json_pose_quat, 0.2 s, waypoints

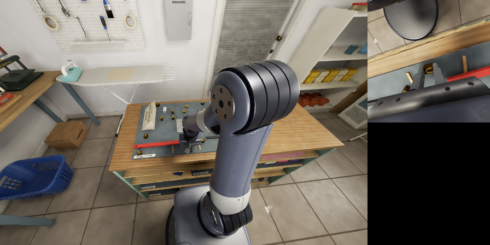R 357 75 38, 0 1 -100, 2 100 1, 23. Base. Head -6 49. Camera 19 145 655, 66 -7 -75, -11 -99 0
{"arm": {"position": [0.357, 0.075, 0.038], "rotation": [0.001, 0.011, 1.000, 0.004], "gripper": 0.023}, "base": [0.000, 0.000, 0.000], "head": [-0.111, 0.849]}

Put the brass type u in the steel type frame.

{"arm": {"position": [0.374, 0.069, 0.054], "rotation": [0.001, 0.077, 0.997, 0.003], "gripper": 0.011}}
